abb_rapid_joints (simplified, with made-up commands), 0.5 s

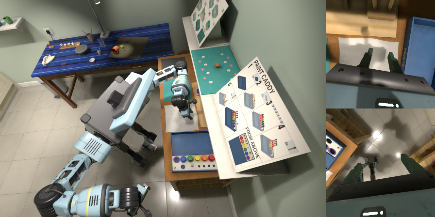R joints 7 131 37 105 126 -84 35, 469 -334 234, 0 0 -100, 0 -100 0, 110. L joints 124 61 -86 134 70 -97 94, 461 285 95, 37 19 -91, 40 -92 -3, 43. Torso joints 306. Base. Camera 672 -261 1127, -35 41 -84, 87 48 -12
T_ROB_R: MoveAbsJ [7.4,130.8,36.6,105.3,125.7,-83.9,35.4], v10, fine, tool0;
T_ROB_R: g_MoveTo 110.0;
T_ROB_L: MoveAbsJ [124.4,61.5,-85.6,134.2,69.6,-97.2,94.0], v10, fine, tool0;
T_ROB_L: g_MoveTo 43.5;
Set_torso [305.8];
Set_base [0.0,0.0,0.0];

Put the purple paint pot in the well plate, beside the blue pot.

T_ROB_L: MoveAbsJ [121.7,82.7,-82.8,135.9,69.3,-91.5,79.9], v300, fine, tool0;
